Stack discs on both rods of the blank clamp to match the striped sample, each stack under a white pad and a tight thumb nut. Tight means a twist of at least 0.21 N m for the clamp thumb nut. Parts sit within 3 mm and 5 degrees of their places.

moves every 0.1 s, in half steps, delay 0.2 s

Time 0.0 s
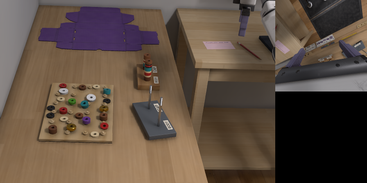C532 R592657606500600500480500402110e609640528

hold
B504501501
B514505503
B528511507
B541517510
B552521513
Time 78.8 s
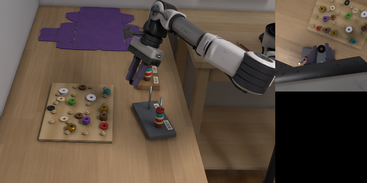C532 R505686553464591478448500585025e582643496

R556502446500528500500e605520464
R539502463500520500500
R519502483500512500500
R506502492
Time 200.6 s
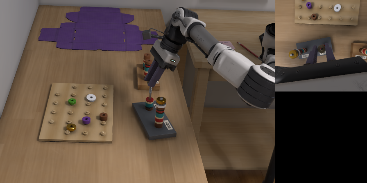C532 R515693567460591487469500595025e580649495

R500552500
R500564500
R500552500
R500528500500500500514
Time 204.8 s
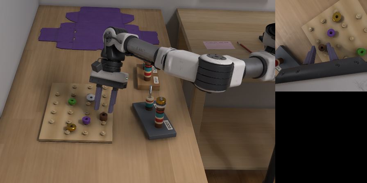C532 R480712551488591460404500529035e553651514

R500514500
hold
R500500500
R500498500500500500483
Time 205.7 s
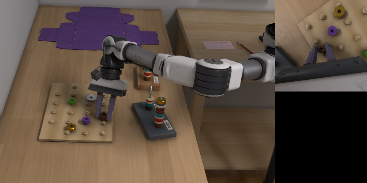C532 R480718551488591459404501529025e553654514

R500498500
R500482500500500500504
R500464500
R500456500
R500460500
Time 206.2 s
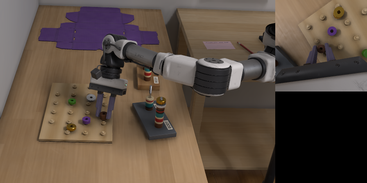C532 R480714551488591459404500529025e553653514

R500474498
hold
hold
hold
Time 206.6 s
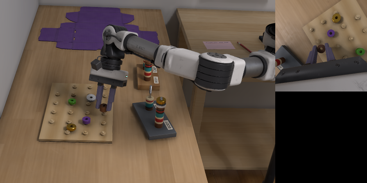C532 R480709551488591460404501529025e554650514

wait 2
R506478504500506500500
R514456506500514500500
R526436513500524502500
R535436515500534500500
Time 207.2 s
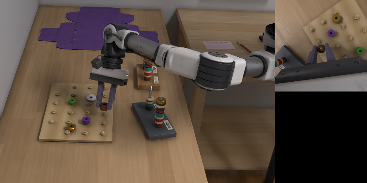C532 R481705552486591460406500533025e555648514

R541444519500540500500
R543458520500540500500
R545470522500540500500e537494469
R545478522502540498500
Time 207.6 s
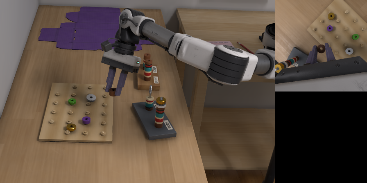C532 R489694555476590464417500556025e563641509

R543486522502540498500
R543492520500540500500
R545496522500540500500
R545500522500540500500
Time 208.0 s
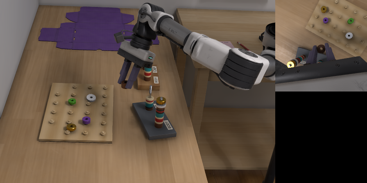C532 R498690559468591472436500577025e570642503

R545502522500540500500
R541502521500538500500
R535500517502532500500
R526500513502522500500
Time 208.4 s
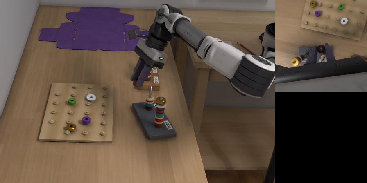C532 R506690563462590481456500590025e575643499

R514500504500512500500
R504500502
hold
hold
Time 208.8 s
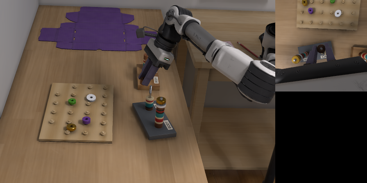C532 R510690565459590486469500595025e580645496

hold
R514502504
R526506509
R532508509
R526510507
R516512505
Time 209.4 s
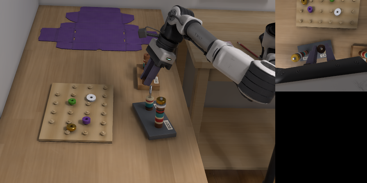C532 R513691566459590486469500595025e580645496

R506516502
R500524500
R498532500
R500546500
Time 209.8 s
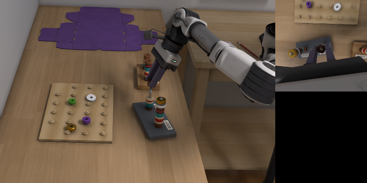C532 R516694567459590486469500595025e581646495

R500554500
R502544500
R500524502500500500514
R500508500500500500510
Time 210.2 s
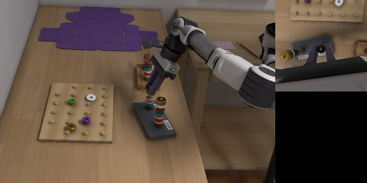C532 R516703567459590486469500595025e580650494

R500502500
hold
hold
hold
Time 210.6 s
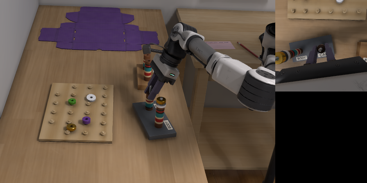C532 R516705567459590486469500595034e580651494

R500500500
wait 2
R500478500
R500454500
R498422498
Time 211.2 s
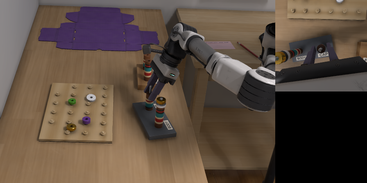C532 R516704567459590486469500595035e580650494

R496406500500502500500
R482408503500512502500
R464426509500524504506
R450458512500534506500
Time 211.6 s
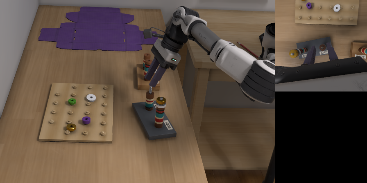C532 R515687568458590488472500596035e582643496

R443482514502538508500
R441498516502538508500
R441500516502538508500
R443502516502540506500
